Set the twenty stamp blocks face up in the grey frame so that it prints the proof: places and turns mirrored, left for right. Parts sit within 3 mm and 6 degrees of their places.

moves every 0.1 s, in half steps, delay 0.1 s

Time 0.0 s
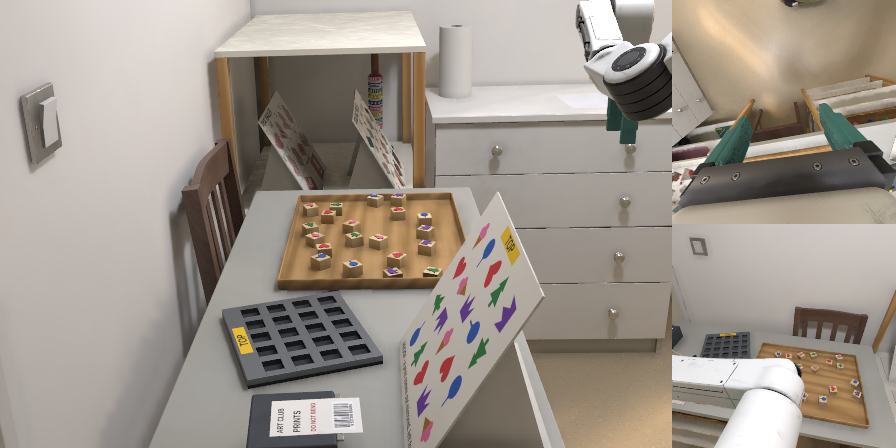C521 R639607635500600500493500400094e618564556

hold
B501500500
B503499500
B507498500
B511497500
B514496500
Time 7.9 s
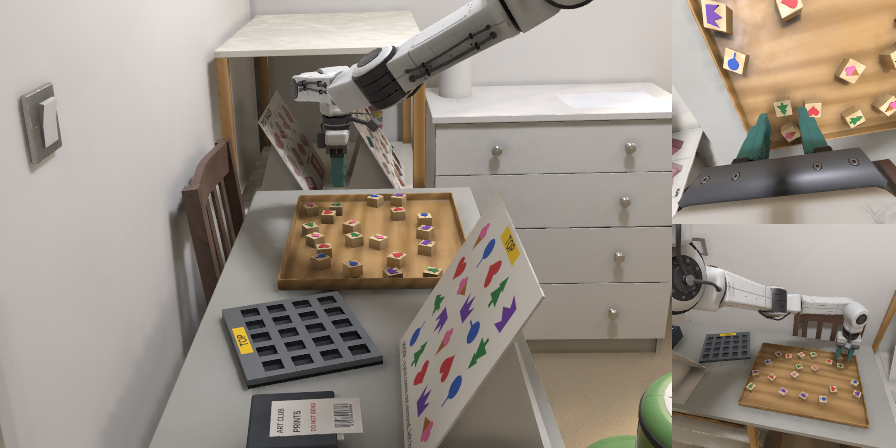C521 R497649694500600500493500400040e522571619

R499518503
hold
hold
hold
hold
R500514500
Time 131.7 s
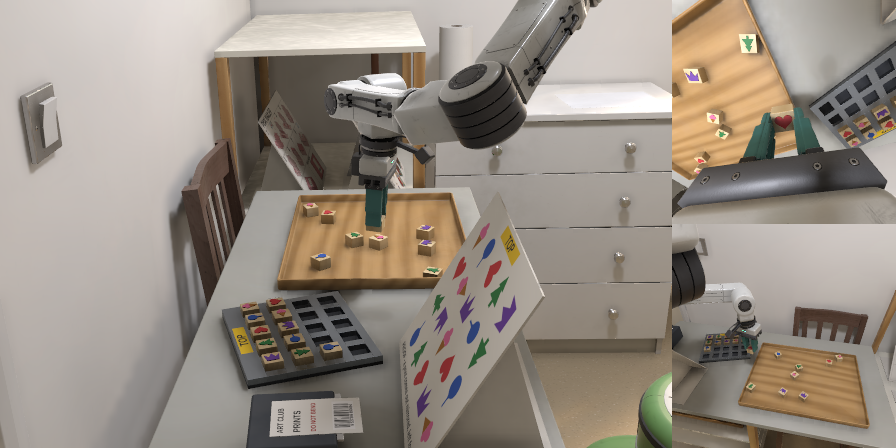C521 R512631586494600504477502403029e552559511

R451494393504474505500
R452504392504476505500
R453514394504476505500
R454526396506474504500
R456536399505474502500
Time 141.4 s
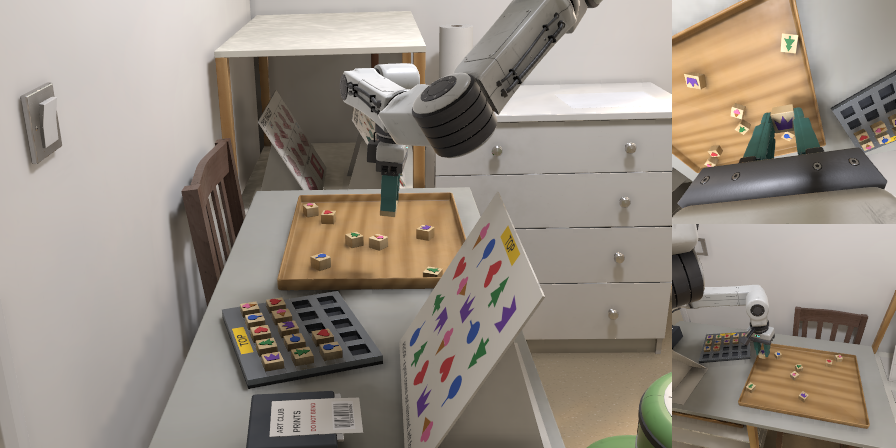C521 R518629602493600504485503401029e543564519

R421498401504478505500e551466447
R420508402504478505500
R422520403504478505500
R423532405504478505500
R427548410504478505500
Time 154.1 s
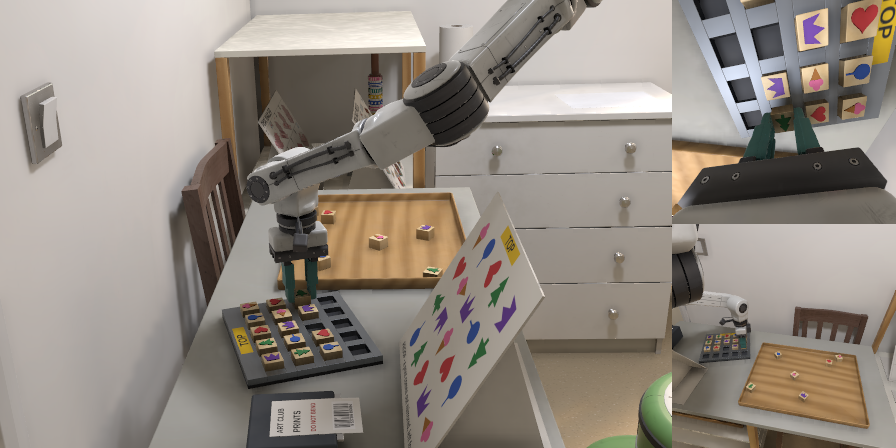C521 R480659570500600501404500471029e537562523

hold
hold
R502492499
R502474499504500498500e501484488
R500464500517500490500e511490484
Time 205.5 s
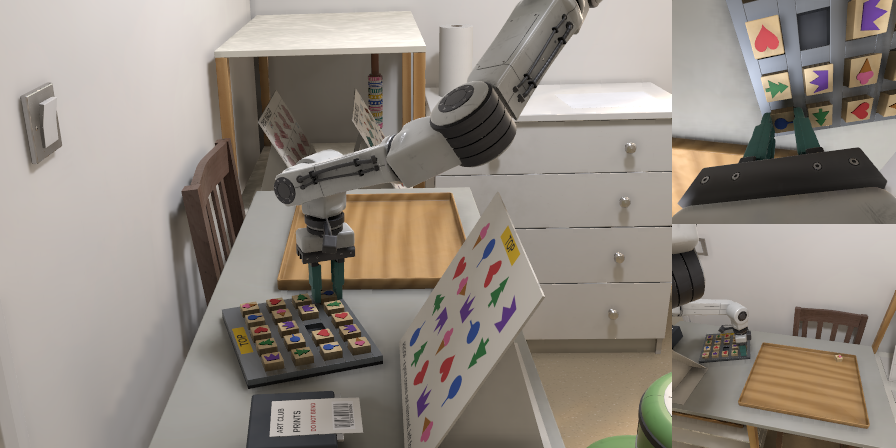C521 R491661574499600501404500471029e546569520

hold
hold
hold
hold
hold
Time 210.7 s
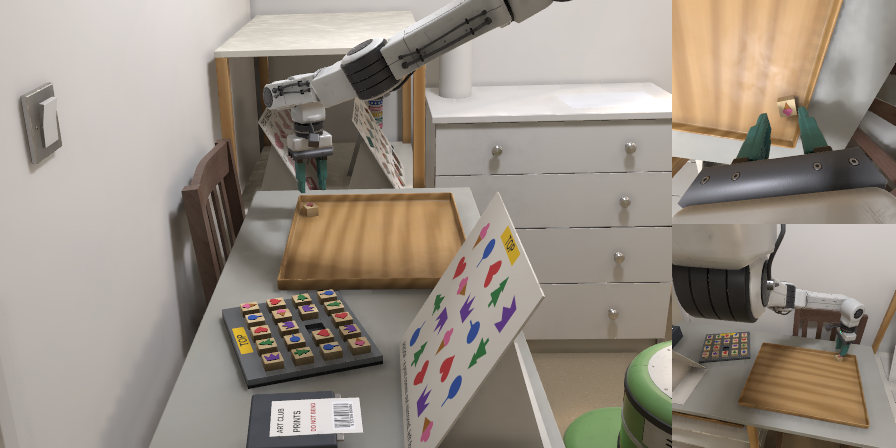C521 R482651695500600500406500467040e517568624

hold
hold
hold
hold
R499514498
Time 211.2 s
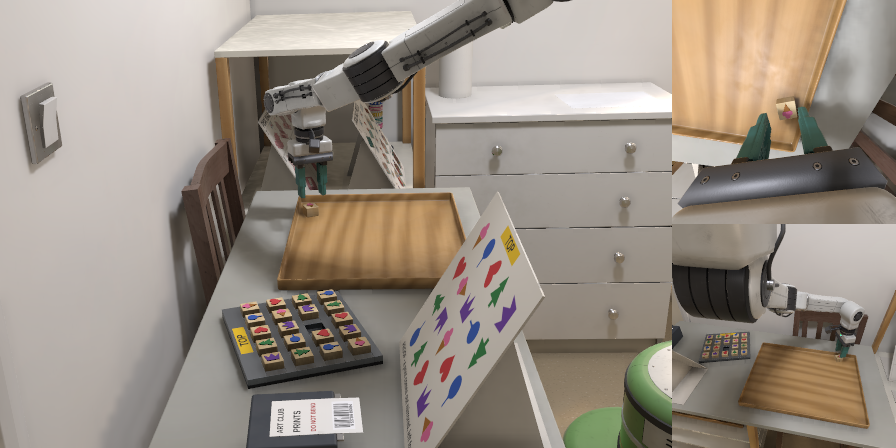C521 R482653695500600500406500466040e517568624

R497530499500498500500
R498536501
R500532500
R500526500
R500516500
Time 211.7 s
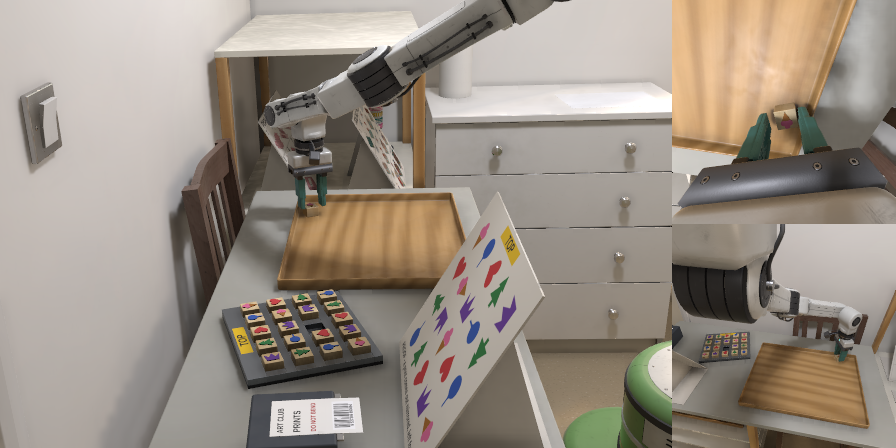C521 R481661695500600500406500465040e519572627

R500506500
hold
hold
hold
Re493488503
Re486476504
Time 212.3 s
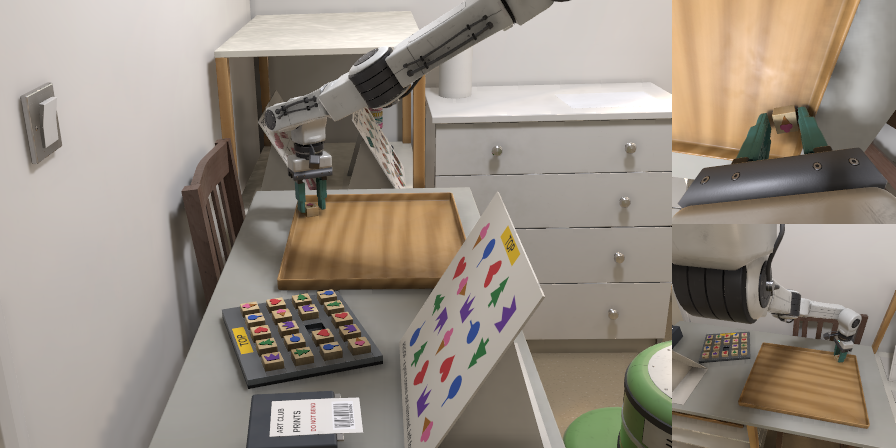C521 R481662695500600500406500465040e519571628

R500498500e485472506
Re486474508
Re487474510
Re487474510
Re489476509
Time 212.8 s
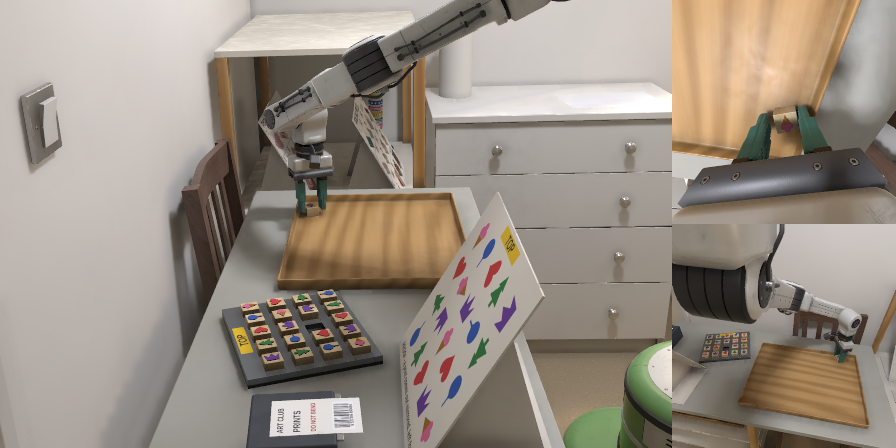C521 R481662695500600500406500465040e515564630

hold
hold
R502500499500500500460
hold
hold
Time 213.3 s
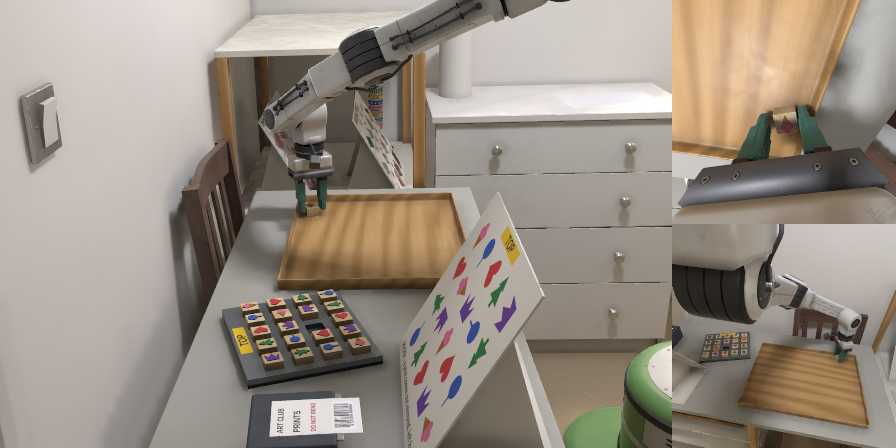C521 R481662695500600500406500465040e515562631

hold
hold
hold
hold
R500486500
R500464500
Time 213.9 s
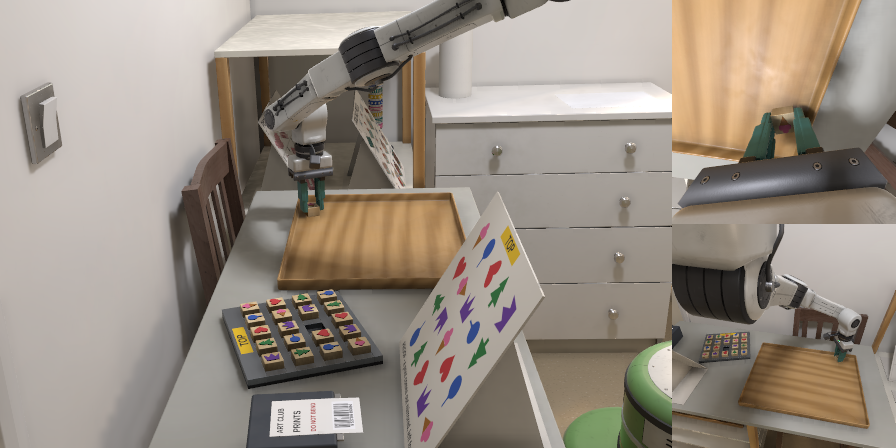C521 R482662695500600500406500465029e514562630

R499440494500494500500
R499424483501482502500
R501418458501474502500e473442429
R503422427501470502500e477438403
R504434400503468501500e486444384
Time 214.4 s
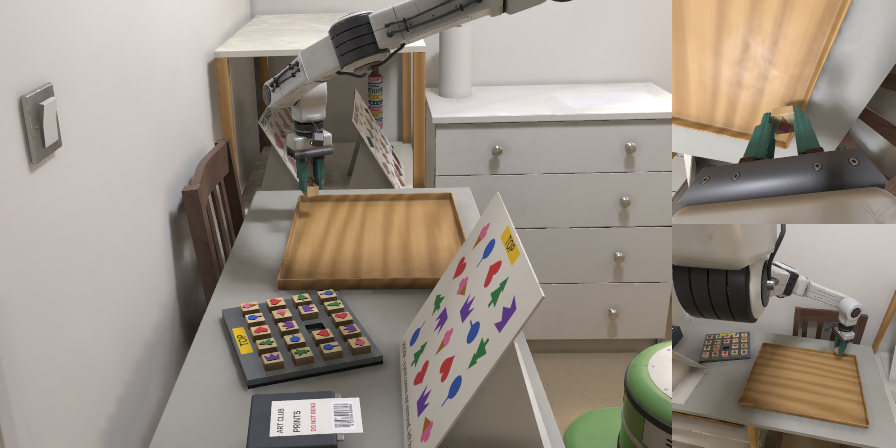C521 R481644688498600501412498453029e508549614

R505450386503468501500
R504462380503470501500
R506470379503470503500e522472381
R505478378503470503500e531474386
R505484378503468501500e539480391
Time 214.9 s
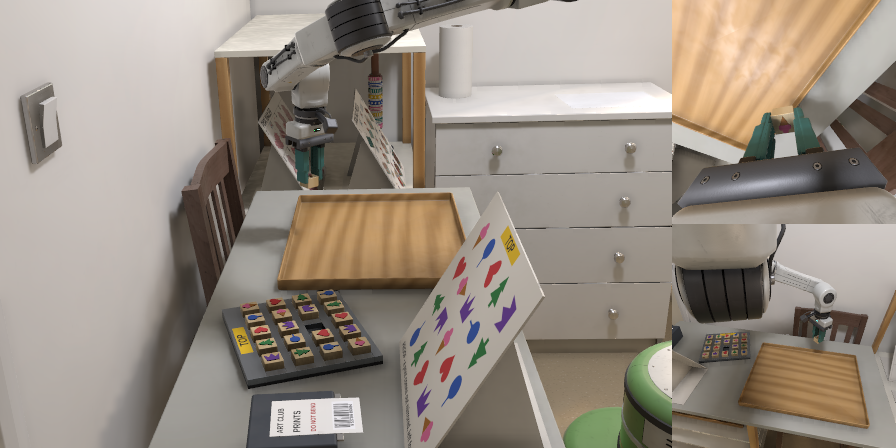C521 R482632658494600503429498430029e512540582

R504488376503468501500e547482394
R506490375503470501500e555484397
R506494375503470503500e560484403
R504496376503470503500e565486410
R505498378505470502500
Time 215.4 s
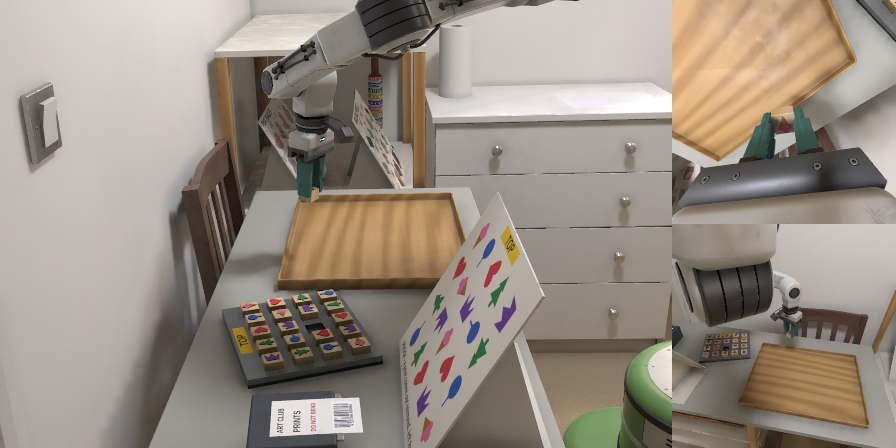C521 R484630624491600504452500412029e527535555

R505500378504470500500e586522418
R505502378504470500500
R505506378505470502500
R504508376505468502500
R505512378504468500500e573504457
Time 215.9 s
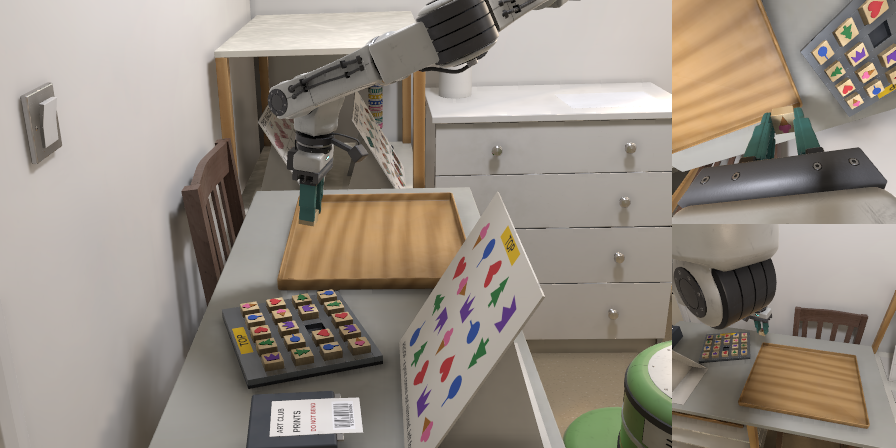C521 R485631591489599506478504402029e550540536

R505516378505470502500e566508466
R506524379503470503500e562514473
R508538385505470502500e557530481
R507554392505470502500e547546492
R505564412505470502500e531550501
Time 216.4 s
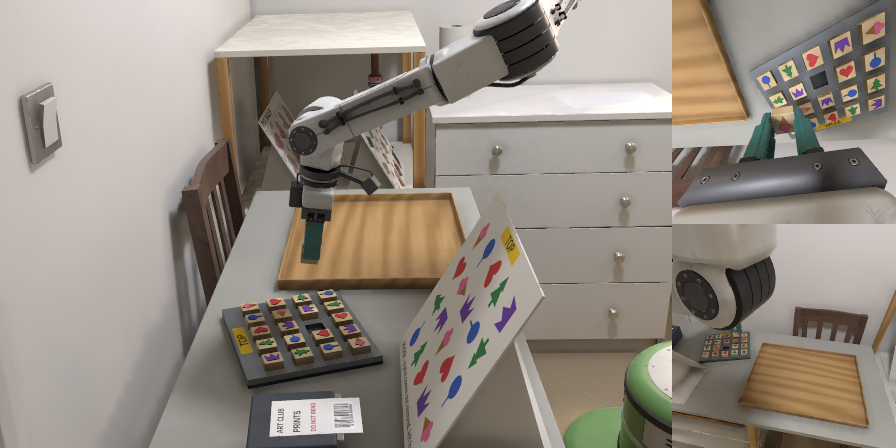C521 R486638559486599508507509401029e566546529

R503564442505470502500
R501554469504476500500
R501540487503486501500
R498522496501494502500
R499508498500498500500
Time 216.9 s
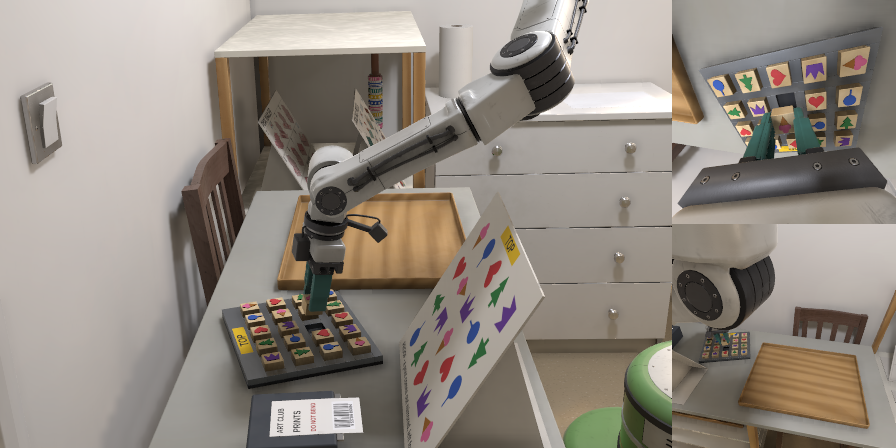C521 R487652548483598509527513405029e569556532

hold
hold
R501498502
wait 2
R501502502
R502516504501500497500
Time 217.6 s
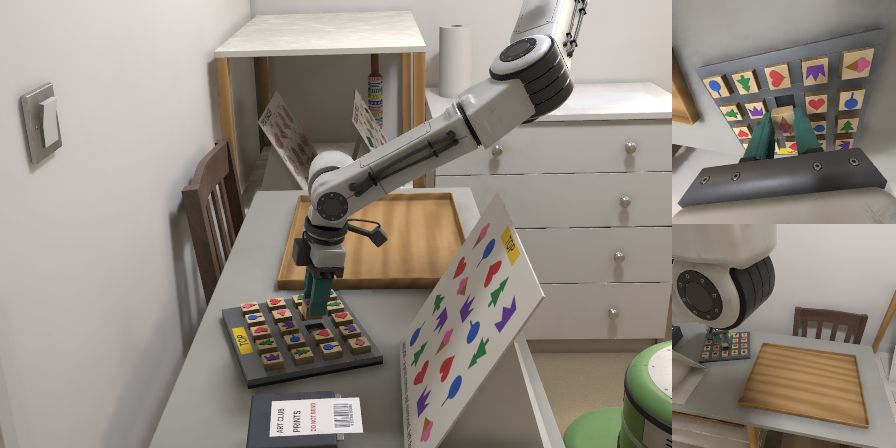C521 R487653548483598509527513405029e568556532

R504530505
R503528503501500497500
R503518501
R502510499
R504504498
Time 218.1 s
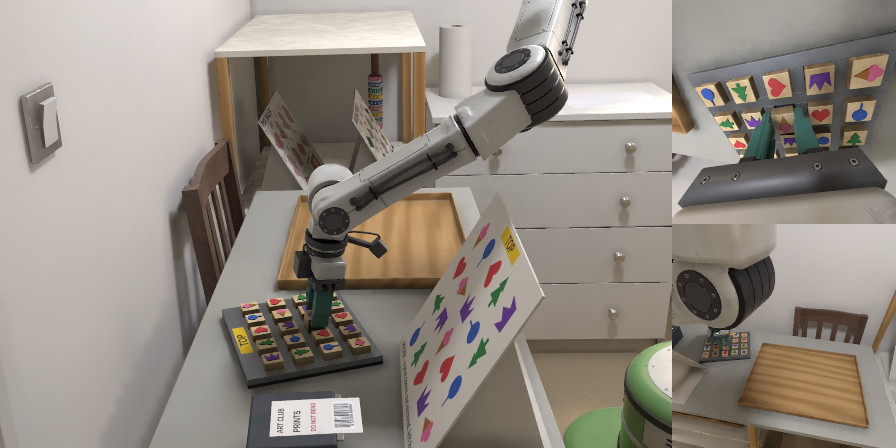C521 R487659548485598510527513405029e567560534

R505500498498498496500
R505502498497498493500
R502504499493500488500e468488507
R502506499490500483500
R501506502489500481500
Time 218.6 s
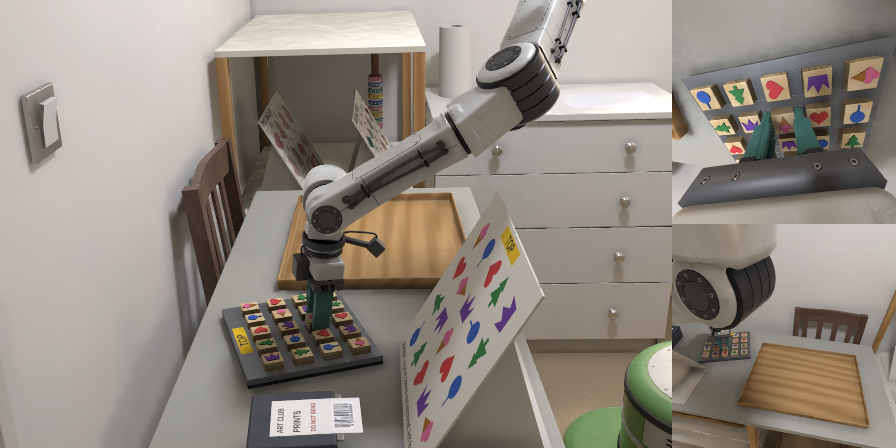C521 R488659548493600505529507404029e562558535

R499508503490500483500
R499508503495500489500
R499508503
hold
R500502500
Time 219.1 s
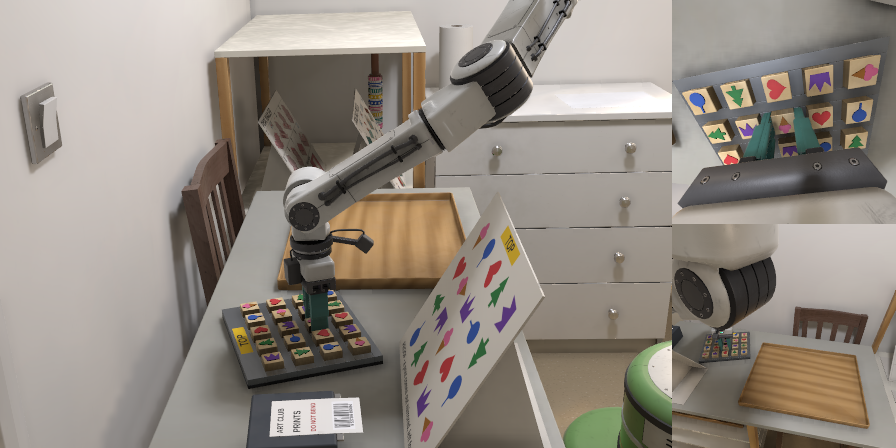C521 R487661548502600500529500404029e555558538

hold
hold
R498502501500500500511
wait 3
R500502500500500500500
hold
R501488502
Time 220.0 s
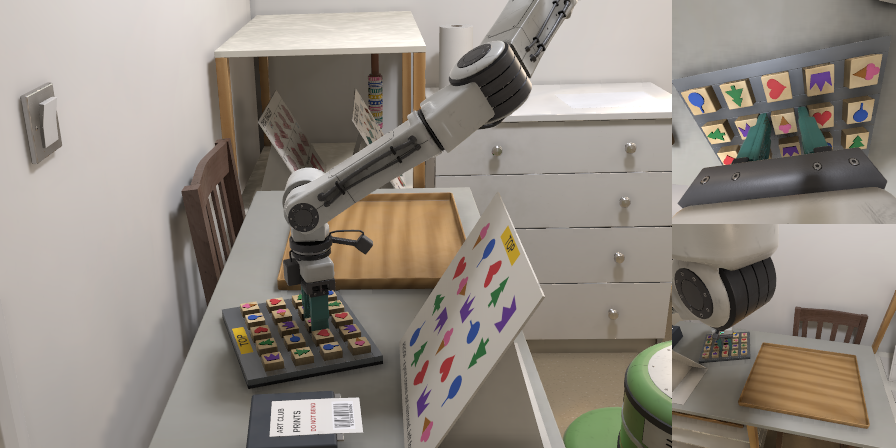C521 R487662548502600500529500404040e555558539

R500466500e503474488
R502442499e506454478
R505424502
R511416506
R518412505501500502500
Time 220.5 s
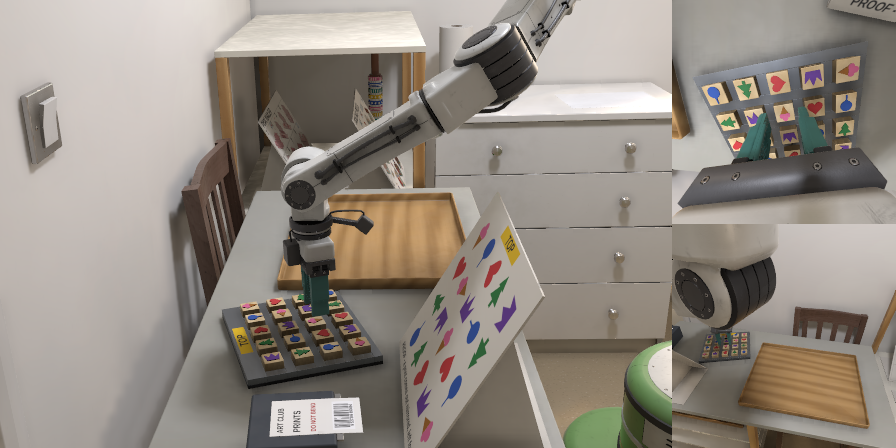C521 R488648549502600500529500404040e558547533

R520412506
R520414506500500500500
R521416508e539474480
R520420506500500500500e546500484
R517436503e535504489
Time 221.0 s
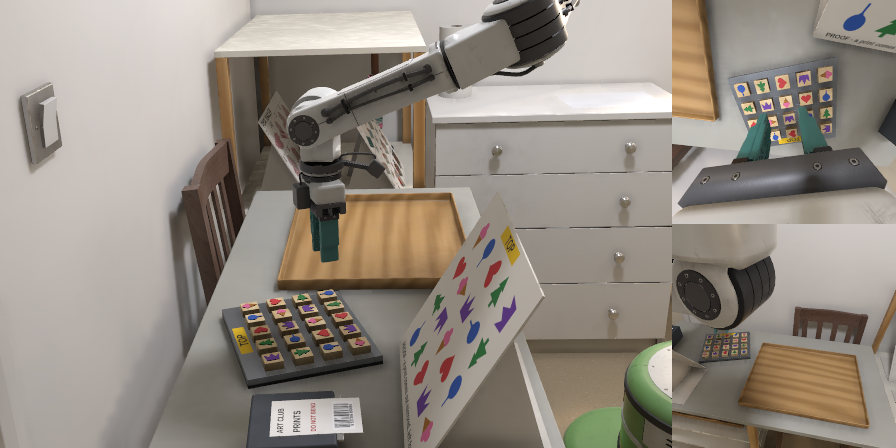C521 R494625550500600500529500404040e568538527

R511456504e524506494
R505476502500500500500e512504497
R503490501e502500499
hold
hold
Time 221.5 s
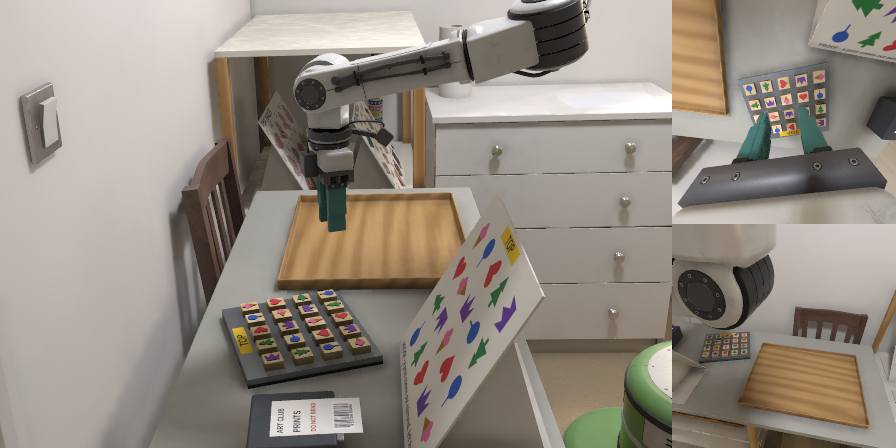C521 R496617551500600500529500404040e572538526

hold
hold
hold
hold
hold
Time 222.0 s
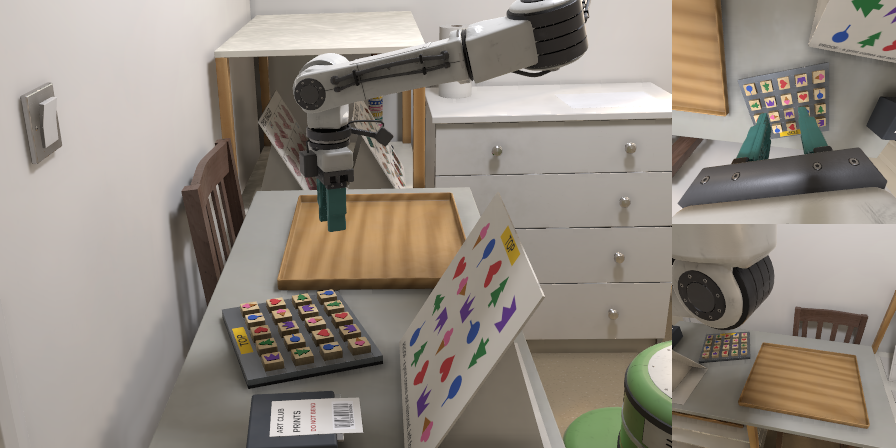C521 R495617551500600500529500404040e572538526

hold
hold
hold
hold
hold
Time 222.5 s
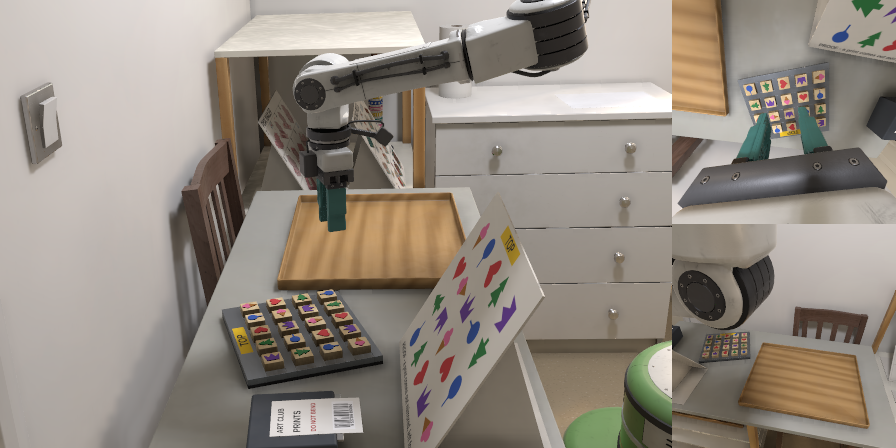C521 R495617551500600500529500404040e571538526

done
